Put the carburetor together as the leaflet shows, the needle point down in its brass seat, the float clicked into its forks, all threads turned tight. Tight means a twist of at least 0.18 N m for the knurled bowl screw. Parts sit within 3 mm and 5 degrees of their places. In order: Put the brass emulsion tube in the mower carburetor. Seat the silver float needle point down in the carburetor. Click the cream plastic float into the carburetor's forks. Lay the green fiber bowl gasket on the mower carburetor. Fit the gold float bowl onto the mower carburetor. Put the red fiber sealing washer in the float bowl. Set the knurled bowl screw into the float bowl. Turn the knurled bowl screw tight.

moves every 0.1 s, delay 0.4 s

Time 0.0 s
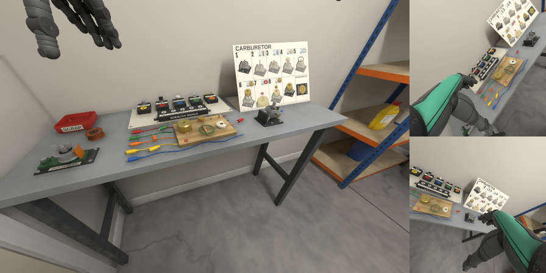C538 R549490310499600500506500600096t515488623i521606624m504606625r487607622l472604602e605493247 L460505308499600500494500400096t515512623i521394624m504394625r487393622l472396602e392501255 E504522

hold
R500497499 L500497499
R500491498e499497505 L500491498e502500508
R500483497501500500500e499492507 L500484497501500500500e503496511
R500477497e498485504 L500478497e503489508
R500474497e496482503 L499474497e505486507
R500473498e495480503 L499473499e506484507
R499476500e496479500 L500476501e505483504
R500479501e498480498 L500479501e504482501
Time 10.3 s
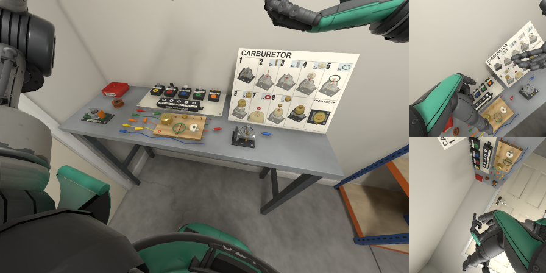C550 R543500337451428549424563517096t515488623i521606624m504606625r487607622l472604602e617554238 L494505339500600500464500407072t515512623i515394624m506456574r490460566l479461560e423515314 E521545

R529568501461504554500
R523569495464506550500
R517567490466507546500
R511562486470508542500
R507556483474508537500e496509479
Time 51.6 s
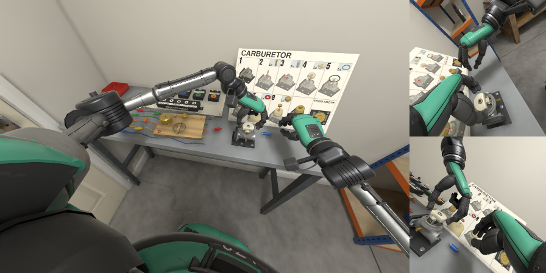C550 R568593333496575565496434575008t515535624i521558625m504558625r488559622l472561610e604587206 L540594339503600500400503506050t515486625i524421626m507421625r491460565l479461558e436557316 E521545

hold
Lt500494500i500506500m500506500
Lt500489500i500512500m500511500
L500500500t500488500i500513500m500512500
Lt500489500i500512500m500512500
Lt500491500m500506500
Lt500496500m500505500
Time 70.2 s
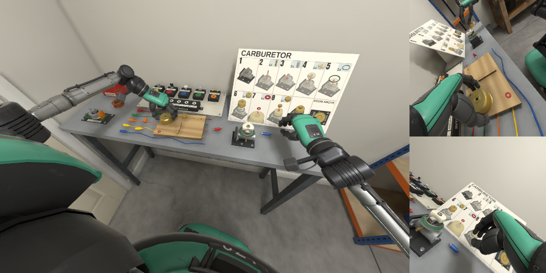C550 R568593333496575565496434575008t515535624i521558625m504558625r488559622l472561610e604587206 L452609368502600500400502505066t515494625i524413625m506413625r490460566l478461560e397550296 E521545

hold
Lt500495500i500505500m500505500
L500500500
Li500505500m500505500
L501500500t500496500i500505500m500505500
Lt500496500i500505500m500505500
Lt500496500i500505500m500505500
Lt500501500i500501500m500501500
Lt500496500i500501500m500502499r500500499
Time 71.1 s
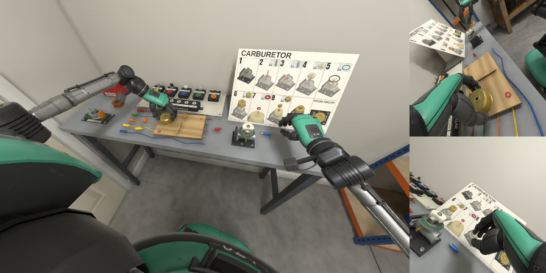C550 R568593333496575565496434575008t515535624i521558625m504558625r488559622l472561610e604587206 L452609368502600500400502505057t515490625i524418625m506417626r490460566l478461560e397550296 E521545

Lt500491499i500503500m500504499r500500497l501500498
Lt501487499i499505500m500505499
L500497500r500500497l501500497
L500491500t501487499i499507499m500507499r500500497
L500483500t500488499l501500497
L501475499r500500497
L507469497l500500498
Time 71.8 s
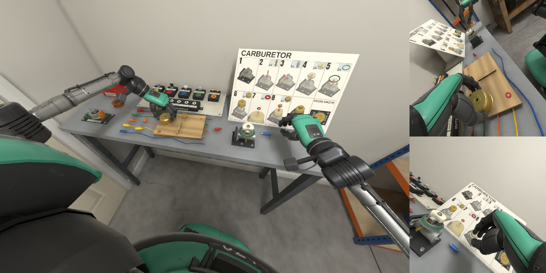C550 R568593333496575565496434575008t515535624i521558625m504558625r488559622l472561610e604587206 L452609368502600500400502505051t515487624i524422626m506421625r491460564l479461558e397550296 E521545

L516467494r499500497l500500498
L530472490e501493503
L545481486r500499498l500499498e505497506
L555489482e510503510
L559494481e514506512
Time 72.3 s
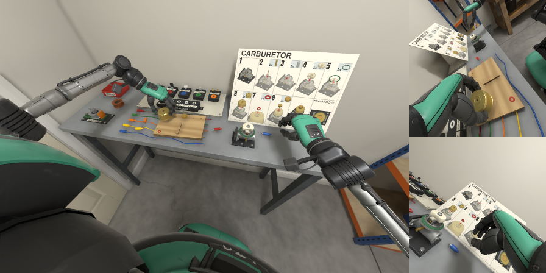C550 R568593333496575565496434575008t515535624i521558625m504558625r488559622l472561610e604587206 L452601368502600500400502505050t515487625i524422625m506422626r491460560l480461555e396548296 E521545

L560495481r499499499l500499499
L559494481
L559494480
L559494480r500499499l500499499
L559494481e531505519
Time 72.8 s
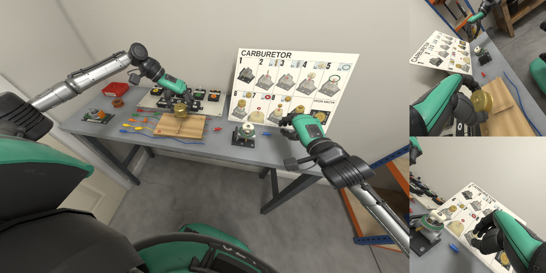C550 R568593333496576565496434575008t515535624i521558625m504558625r488559622l472561610e604587206 L474590361501600500400501505050t515487625i524422625m506422626r491459558l479460552e400547300 E521545

L557495481e534503518
L554495482e535503516
L549494484e535501514
L543497485
L537499487
